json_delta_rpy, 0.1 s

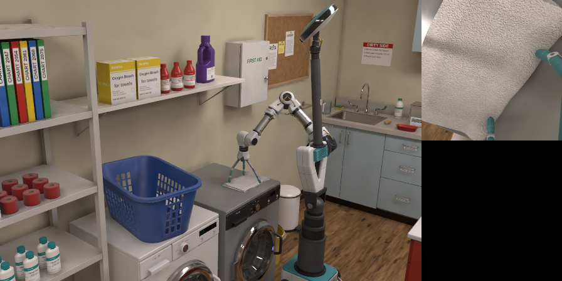R 520 23 865, 2 0 -100, 100 2 2, 175, tips 0 -138 177, 81 44 199, -80 44 199. Base. Camera -1053 2261 1971, 61 -74 -29, -77 -64 1

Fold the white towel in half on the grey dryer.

{"arm": {"position": {"x": 0.8, "y": -11.0, "z": -0.9}}}
